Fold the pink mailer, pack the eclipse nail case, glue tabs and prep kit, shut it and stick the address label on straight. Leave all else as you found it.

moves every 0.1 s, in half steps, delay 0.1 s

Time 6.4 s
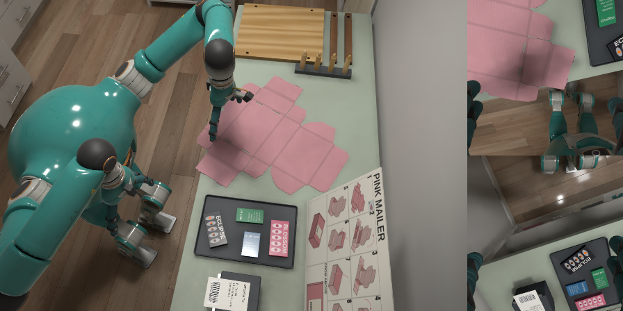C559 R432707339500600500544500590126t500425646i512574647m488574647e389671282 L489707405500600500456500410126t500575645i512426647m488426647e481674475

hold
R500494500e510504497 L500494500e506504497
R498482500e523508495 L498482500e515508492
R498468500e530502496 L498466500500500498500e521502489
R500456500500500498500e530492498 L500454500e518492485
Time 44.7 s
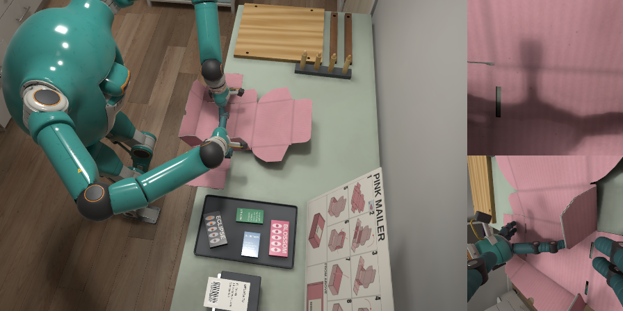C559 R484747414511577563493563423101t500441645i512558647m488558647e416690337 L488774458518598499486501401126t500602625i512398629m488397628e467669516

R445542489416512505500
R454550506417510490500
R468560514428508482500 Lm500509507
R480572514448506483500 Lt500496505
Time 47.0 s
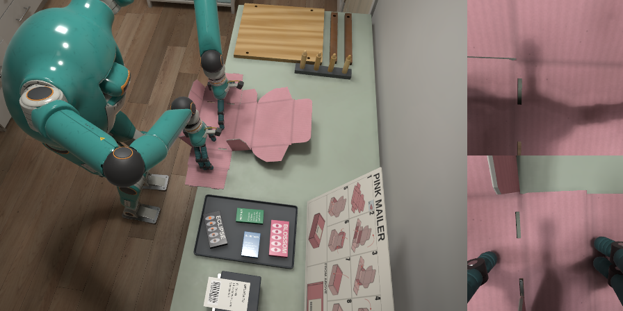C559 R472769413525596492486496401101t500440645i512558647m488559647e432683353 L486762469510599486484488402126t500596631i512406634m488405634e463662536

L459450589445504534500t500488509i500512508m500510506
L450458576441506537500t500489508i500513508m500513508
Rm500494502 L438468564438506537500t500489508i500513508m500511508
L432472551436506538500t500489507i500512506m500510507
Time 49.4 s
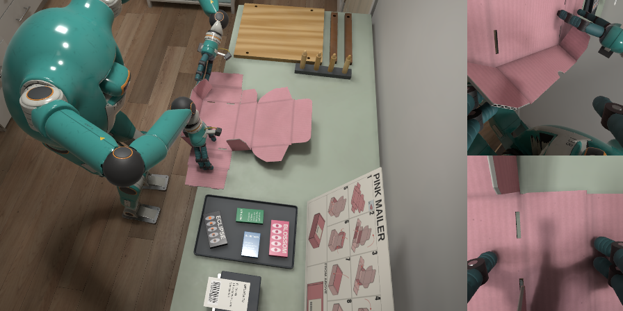C559 R472769413525596493486496401101t500440646i512558647m488559646e432684353 L466748476469546417498412452101t500559646i512440646m488442646e446685576

R500522498m500489502 L494492422496500487500
L473508426496500487500i500504501
L459518442496498489500i500501500m500502501
L457524463496498491500
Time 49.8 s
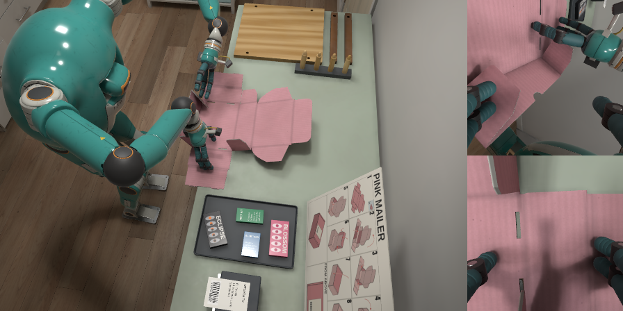C559 R472769413525596492486496401101t500440645i512558647m488559646e432684353 L463747459473547416490412454100t500559645i512443647m488441646e452686569

Rt500504501 L470518481497500494500i500499500
Rm500488502
L516494507500500502500
L540482521501500506500
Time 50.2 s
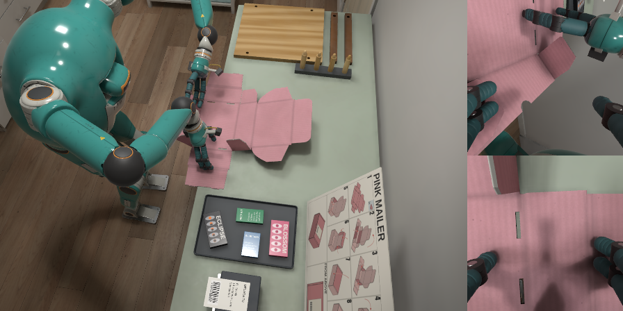C559 R472769413525596492486496401101t500440645i512558647m488559646e432684353 L458749456475547415486412455100t500559646i512442647m488443647e453687569

L550480552504500511500
L545486583505498517500e469482534
Rm500487502 L508504582504492511500e457484544
L461526558502486500500e447488554
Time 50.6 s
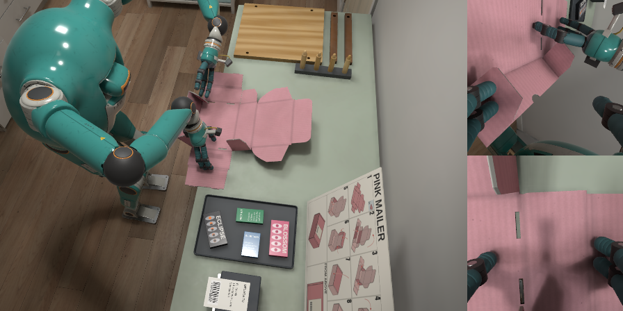C559 R472769413525596492486496401101t500440645i512558647m488559646e432683353 L467745470473547416495412453100t500559646i512442647m488443647e446684576

Rt500505501 L428542531503478491500
L415544511502474487500
L434526481502480487500
Rt500505502 L461514454501490494500
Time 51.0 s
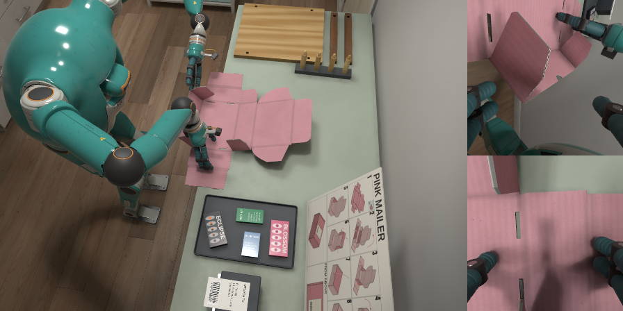C559 R472769413525596492486496401101t500440645i512558647m488559646e432684353 L452754475490550414497413450100t500559646i512442647m488442647e437684584

Rm500486502 L495490448500496498500
L522470462
Rt500505501m500486502 L537462477
L543466488
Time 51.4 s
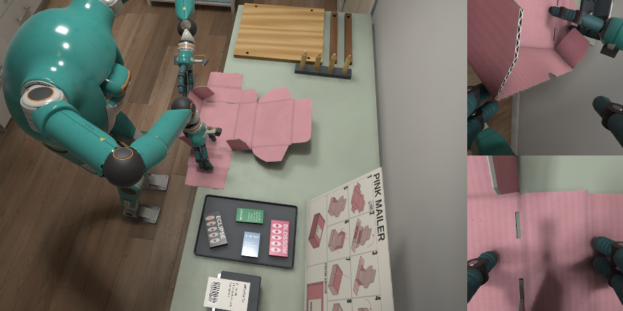C559 R472769413526596493486496401101t500441646i512558647m488559646e432684353 L452750466494550414497413450100t500559646i512441647m488442647e443681579

Rm500485502 L533480494i500501500
hold
L505500519
L500504549i500502500
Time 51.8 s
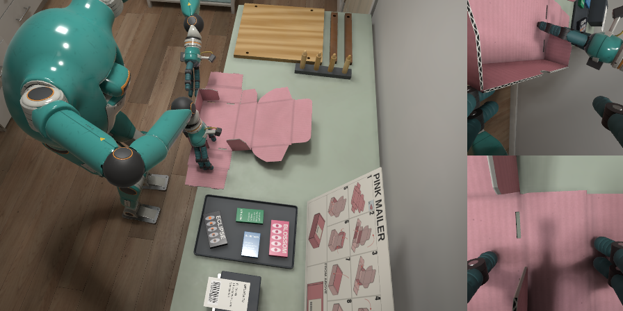C559 R472769413526596493486496401101t500441646i512558647m488559646e432684353 L457746465493550414497413450100t500559646i512441647m488442647e442680579

Rm500485502 L529506558499502496500
L572506552498504490500e480508516
Rt500505500m500484502 L606508538498504488500i500499500e509510494
L620508524496504487500e527520481
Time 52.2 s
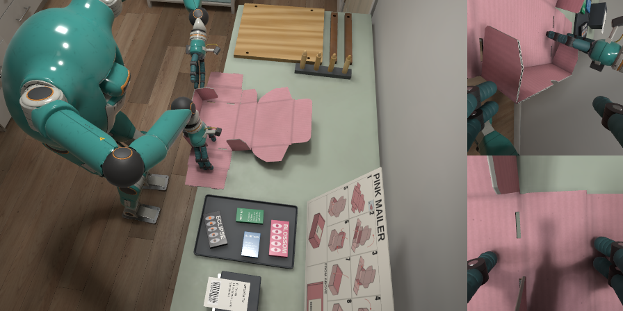C559 R472769413526596493486496401101t500440646i512558647m488559646e432683353 L467747477495549413492413451100t500559646i512443646m488442647e438681583

Rt500506500 L623510517495504485500e540530471
L627506516497504484500
Rt500506501 L625508517497504484500
L627506516497504484500
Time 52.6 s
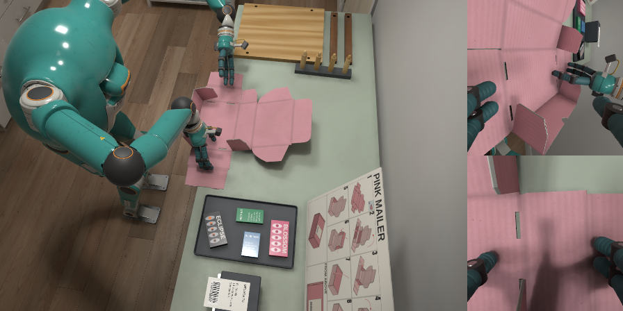C559 R472769413525596492486496401101t500440645i512558647m488559646e432684353 L494748481497547412480413454100t500559646i512442647m488442647e447688576

L611530507498502488500
Rm500483502 L590554490498500490500
L551552467499500494500
Rt500507502 L513528445e522514462
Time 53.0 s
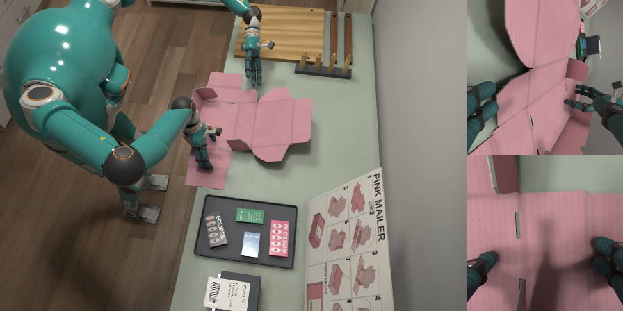C559 R472769413525596492486496401101t500440645i512558647m488559646e432684353 L515756481498545411472414457100t500559646i512442647m488442647e456700564

L480500455e505488493
L458482479501498504500
L449464487501498508500
L449448476502500512500
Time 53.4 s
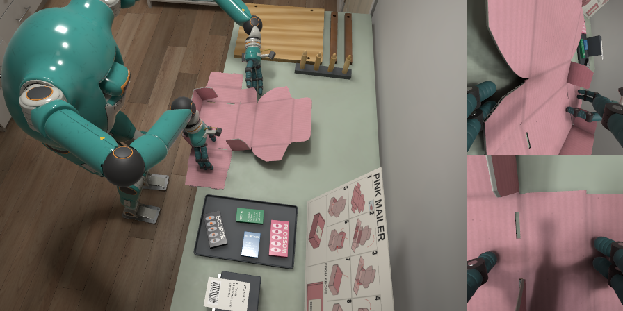C559 R472769413525596493486496401101t500440646i512558647m488559646e432683353 L510755473498545411473414457100t500559646i512442647m488442647e455695566

L461450454502500514500
Rt500507501m500482503 L474464434502500514500m500502500
L490490421502500514500m500503500
L502516418500500514500i500501500e538508437
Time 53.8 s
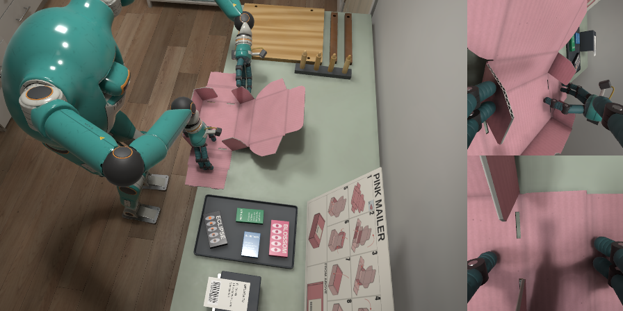C559 R472769413525596493486496401101t500441646i512558647m488559646e432683353 L502745462494547412481413455102t500559646i512439646m488441646e458689562

L510538431500500514500i500504501m500501500
L516546452502500510500
Rm500482502 L514536475501500506500
Li500501500
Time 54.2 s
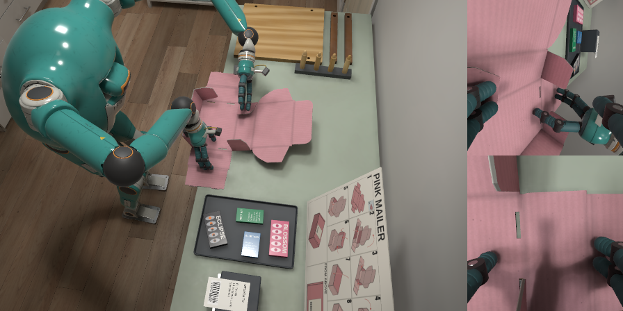C559 R472769413525596492486496401101t500441646i512558647m488559647e432683353 L503752449490547412489412454099t500559645i512443647m488442646e464694550

L499492506
Rm500481502 L493476517499500496500i500499500
L491464532499500492500
Rm500481501 L492460544498500490500i500498500
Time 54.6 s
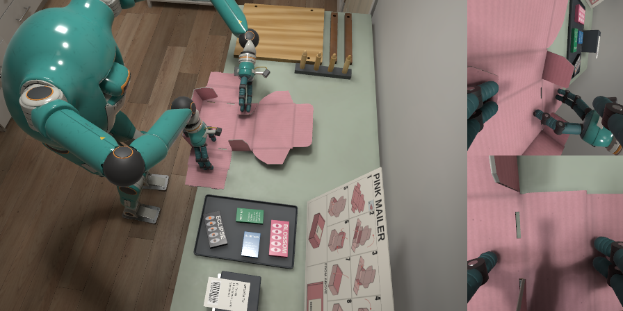C559 R472769413525596492486496401101t500441646i512558647m488559647e432683353 L502749452490547412487412454099t500559646i512444647m488442646e461691555

L495470550499500492500
Rt500508501 L498484547499500494500
L501494530
hold
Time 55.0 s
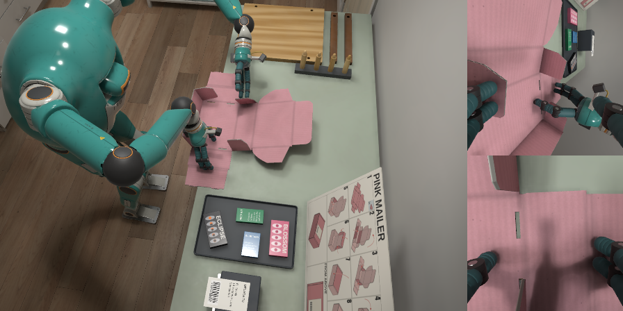C559 R472769413525596492486496401101t500440646i512558647m488558646e432683353 L501743462494547412482412455100t500559646i512443647m488442646e456688564

hold
hold
hold
L504506513500494514500t500494500i500505500m500507500
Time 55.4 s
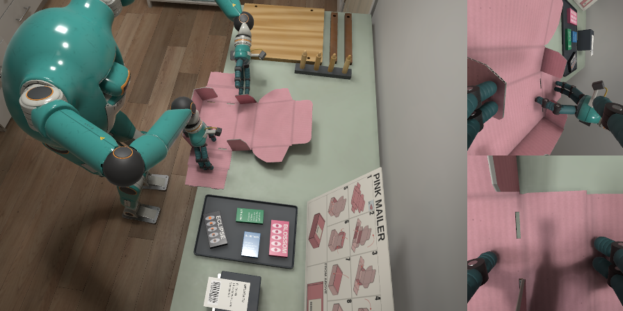C559 R472769413525596492486496401101t500441645i512558647m488558646e432683353 L501743462493547412482412455100t500559646i512442647m488442646e457688564

L509512529501486530500t500488500i500511500m500513500
L512518545502480544500i500511500m500513500e494496509
L511520553504476556500t500492500i500511500m500513500
L514520558503472562500t500496500i500511500m500513500
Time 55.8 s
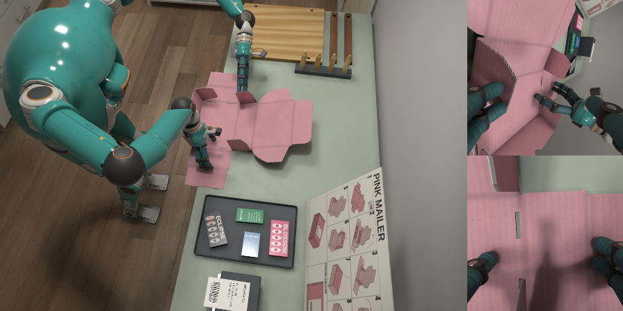C559 R472769413525596492486496401101t500441645i512558647m488558646e432683353 L503746470492545411511412454078t500548646i512452647m488454646e455687565

Rm500481502 L515522560503472564500t500496500i500511500m500512500
L514524556503472564500t500494500i500512500m500512500
L517522548503472564500t500492500i500512500m500512500
L518520535503472564500t500489500i500512500m500506500e508504488
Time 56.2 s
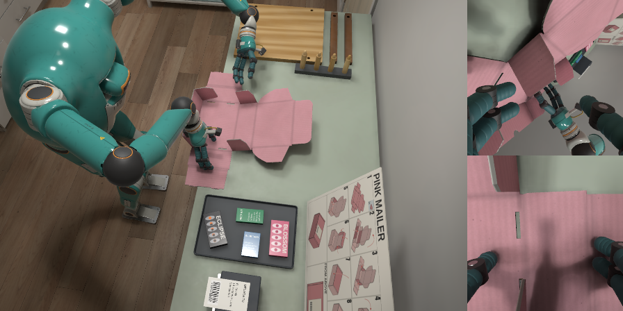C559 R472769413526596492486496401100t500441645i512558647m488558646e432683353 L505750483490542410560431460059t500543646i512465647m488469646e454689567

L520520523503470564500t500488500i500506500m500505500
Rt500508501 L524518512505470564500t500488500i500506500m500503500
L524518508505472564500t500497499i500504499
Rm500482502 L525516502503472564500t500490497i500512497m500511498
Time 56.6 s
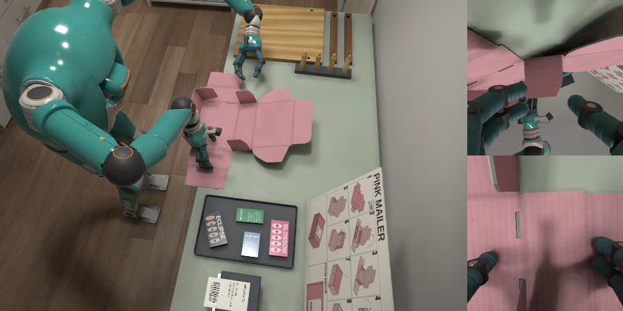C559 R472769413526596492486496401100t500441645i512558647m488558646e432683353 L509754487489539409592470476037t500529646i512475647m488475646e457691563

L526518497503470564500t500498500i500502500m500501500
L528516495503470564500t500489497i500506498m500506498
L526516495503470564500t500500501i500495501m500496501e515510471
L526516495503472564500i500496501
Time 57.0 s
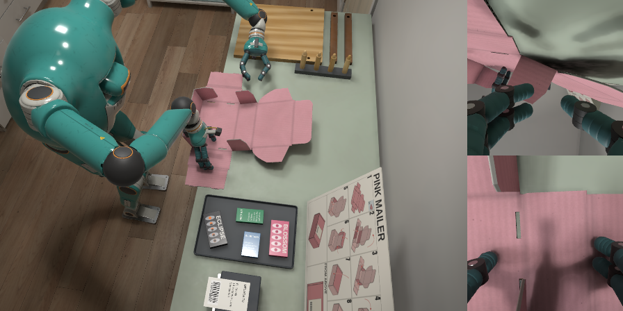C559 R472769413525596492486496401100t500441645i512558647m488558646e432683353 L515757487491536407598519498024t500522644i512481645m488481645e460695557

Rm500482503 L528514495503472564500
L526516495503470564500
Rt500508501 L526516495503470564500
L526516495503472562500
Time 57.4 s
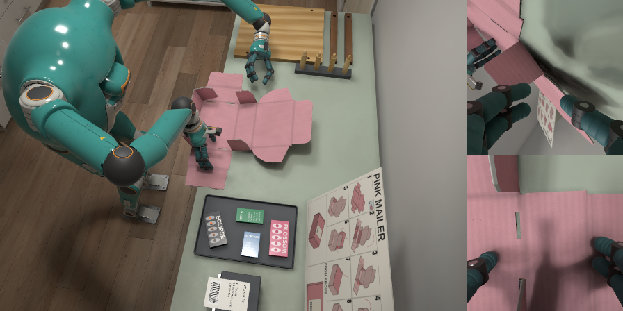C559 R472769413525596492486496401100t500441645i512558647m488558647e432683353 L520760487494534406576563518031t500524645i512477647m488477646e463699551

L526516495505474560500
Rm500482502 L522512496503478550500
L515510495502482536500
L508506497502490520500
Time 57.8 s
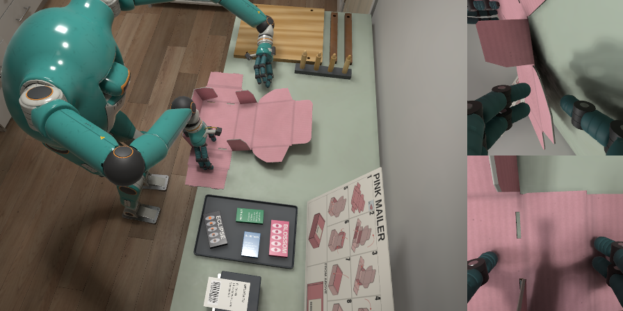C559 R472769413525596492486496401100t500441645i512558647m488558647e432683353 L525762486497534406540587530031t500525645i512477647m488477646e464702547

L504502499
Rm500482501
hold
L501504496
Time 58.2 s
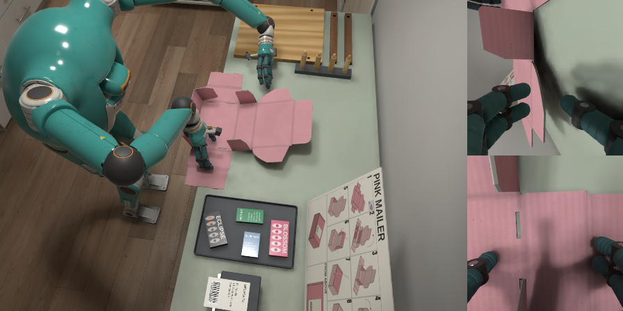C559 R472769413525596492486496401100t500441645i512558647m488558647e432683353 L525763486498534406534589531031t500525645i512477647m488477646e464702547

L500504480498502502500
L499504460e510504476
L499506447496504503500e510506466
L498506441497504505500t500500501e508512466
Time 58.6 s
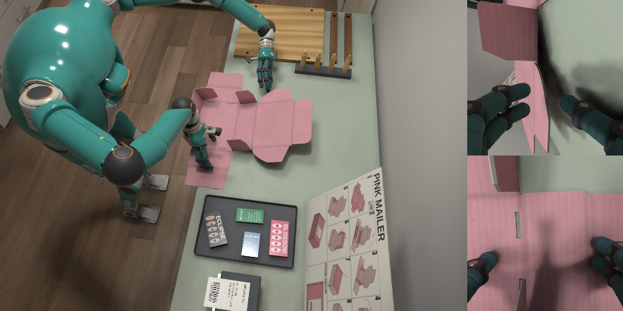C559 R472769413526596492486496401100t500441645i512558647m488558647e432683353 L525763479496533406534589529030t500524645i512477647m488477646e466703542

L495508440497506505500e506518462
L495510440495506505500t500501501e505524459
L496510444495504505500e503524461
Rt500507501 L495512450495504505500t500502500e502524465
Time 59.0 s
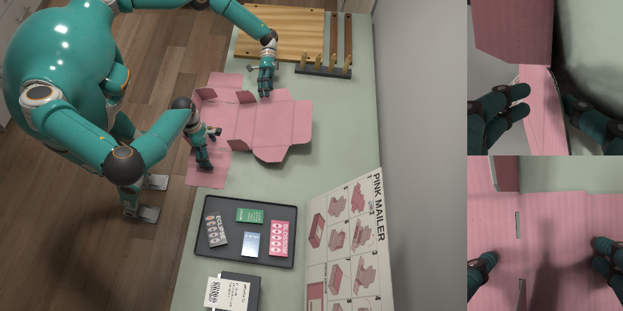C559 R472769413526596492486496401100t500441645i512558647m488558647e432683353 L524763467492531405532591527029t500523646i512477647m488477646e467705534

L496512466
Lt500503500
hold
Rm500483502 Lt500504500
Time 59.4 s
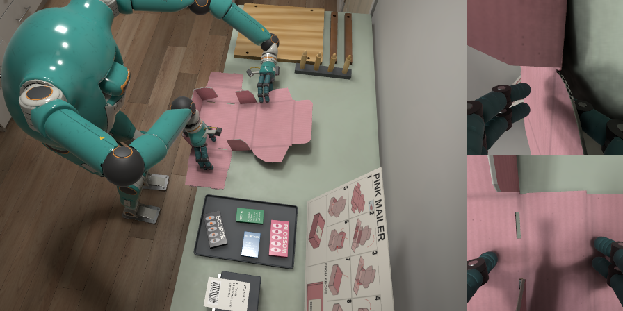C559 R472769413526596492486496401100t500441645i512558647m488558646e432683353 L524763463491531405532591527029t500523646i512477647m488477646e467706532

Lt500496500i500504500m500504500
L497512496t500495500i500505500m500505500
L497512496494502503500t500494500i500505500
Lt500495500i500505500m500505500
Lt500495500i500505500m500505500
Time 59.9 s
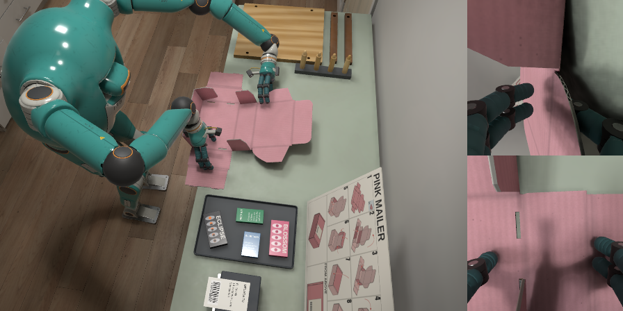C559 R472769413526596492486496401100t500441645i512558647m488558647e432683353 L524763463490530405532591526018t500517646i512482647m488481646e467707532

Lt500495500i500505500m500505500
Lt500495500i500505500m500505500
Lt500495500i500505500m500505500
Lt500495500i500505500m500505500
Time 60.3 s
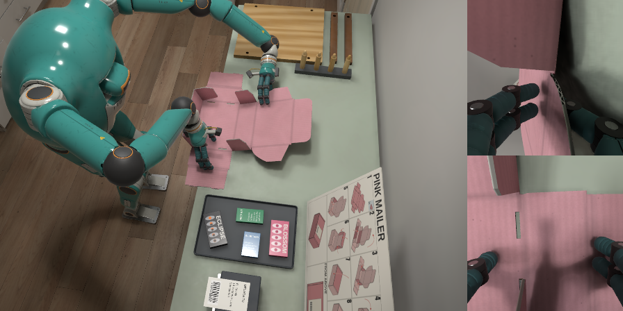C559 R472769413525596492486496401100t500441645i512558647m488558647e432683353 L524764462490529405532592525006t500510646i512487647m488487647e467708531

Lt500496500i500505500m500505500
Lt500500499i500505500m500500499
Lt500494497i500504498m500504498
Lt500483491i500511494m500512494
Lt500474485i500518490m500519491
Lt500473483i500520489m500521490
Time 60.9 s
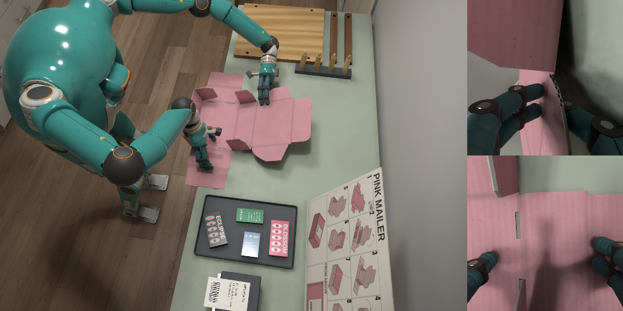C559 R472769413525596492486496401100t500441645i512558647m488558647e432683353 L523764462490529405531592524000t500507645i512492646m488490646e467708531

Rm500484502
Li500520490
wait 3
Rt500506501 L498492500500502488500
L492480501497504474500
